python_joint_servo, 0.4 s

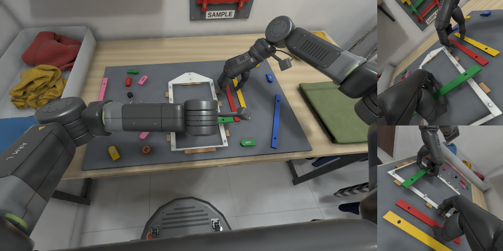R joints 79 45 -77 75 113 -74 -69, 529 -211 58, 0 0 -100, -3 100 0, 27, tips 15 26 124, 24 68 125, 6 68 125, -10 40 66, -22 39 60. L joints 71 7 -85 112 30 -105 93, 396 -69 43, 0 0 -100, -100 0 0, 6, tips 17 -32 106, 18 -61 108, 6 -45 63, -10 -42 56, -22 -42 51. Torso joints 248. Base. Head -5 54. Camera 104 -9 521, 51 -5 -86, -9 -100 1
right.servo_j([1.374, 0.785, -1.335, 1.303, 1.971, -1.284, -1.197])
right.gripper.move(0.027)
right.move_thumb(0.015, 0.026, 0.124)
right.move_index(0.024, 0.068, 0.125)
right.move_middle(0.006, 0.068, 0.125)
right.move_ring(-0.010, 0.040, 0.066)
right.move_little(-0.022, 0.039, 0.060)
left.servo_j([1.231, 0.127, -1.486, 1.955, 0.532, -1.831, 1.626])
left.gripper.move(0.006)
left.move_thumb(0.017, -0.032, 0.106)
left.move_index(0.018, -0.061, 0.108)
left.move_middle(0.006, -0.045, 0.063)
left.move_ring(-0.010, -0.042, 0.056)
left.move_little(-0.022, -0.042, 0.051)
torso.move(0.248)
base.move(0.000, 0.000, 0.000)
head.move(-0.093, 0.945)

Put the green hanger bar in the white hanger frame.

right.servo_j([1.373, 0.785, -1.335, 1.302, 1.972, -1.283, -1.199])
right.move_ring(-0.010, 0.040, 0.067)
right.move_little(-0.021, 0.039, 0.060)
left.servo_j([1.233, 0.127, -1.494, 1.954, 0.532, -1.827, 1.631])
left.gripper.move(0.000)
left.move_thumb(0.018, -0.038, 0.104)
left.move_index(0.019, -0.054, 0.104)
left.move_little(-0.021, -0.041, 0.051)
head.move(-0.093, 0.944)
